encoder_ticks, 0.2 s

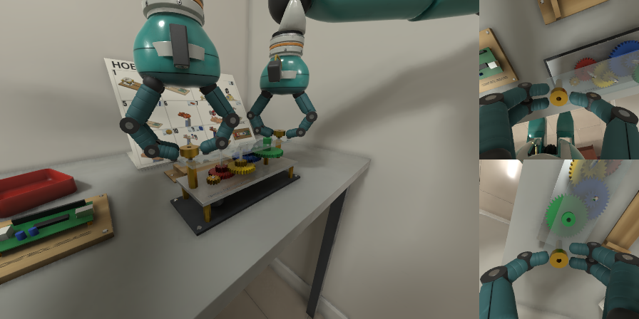R joints 97 82 -62 118 96 -90 16, 454 -251 867, 0 0 -100, 72 69 0, 27, tips 0 -23 129, 12 22 131, -12 21 130. L joints 123 33 -80 104 -82 85 4, 396 -60 870, -1 0 -100, -7 -100 0, 27, tips 0 23 129, 12 -21 130, -12 -21 131. Torso joints 376. Base. Camera 179 -38 940, 86 -38 -34, -40 -91 0
3150,2980,1341,3396,3136,1027,2235,27,0,-23,129,12,22,131,-12,21,130,3450,2422,1141,3235,1116,3015,2092,27,0,23,129,12,-21,130,-12,-21,131,376,0,0,2048

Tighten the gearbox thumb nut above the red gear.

3149,2980,1342,3397,3135,1026,1935,27,0,-23,129,12,22,131,-12,21,130,3459,2424,1130,3236,1123,3003,2392,26,0,23,129,12,-20,130,-12,-21,130,376,0,0,2048
